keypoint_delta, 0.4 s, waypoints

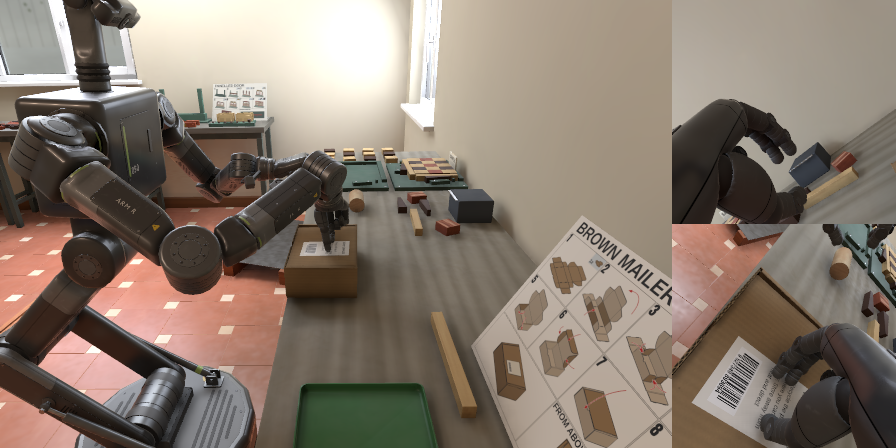R -27 431 915, 7 100 -3, 2 3 100, 35, tips 15 21 124, 23 71 125, 6 72 125, -10 40 66, -22 39 59. L -45 353 1123, 76 65 8, -65 76 5, 30, tips 15 -24 124, 24 -69 125, 6 -69 125, -10 -40 66, -21 -39 60. Base. Camera 1304, -1 39 92, 100 2 0

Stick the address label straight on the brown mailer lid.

R486486500500499494500500503i500501500m500500500r500500500l500499500 L501501498496503502502496502t500500500i500501500m500500500r500500499l500500500 B500500500
